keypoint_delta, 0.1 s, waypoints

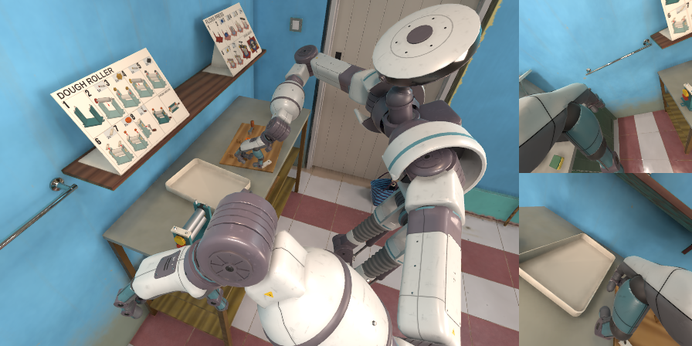R -44 884 1048, -5 100 0, -92 -4 39, 21, tips 24 29 133, 25 87 135, 9 54 93. L -137 501 222, 0 100 0, 100 0 -1, 119, tips 21 14 152, 30 -130 154, 6 -130 154. Base. Camera 1796, 0 67 75, 100 0 0

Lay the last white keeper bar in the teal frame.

R554533582500499489507499517t500500500i499500500m500500500 L500500500499500500499500501 B500499500
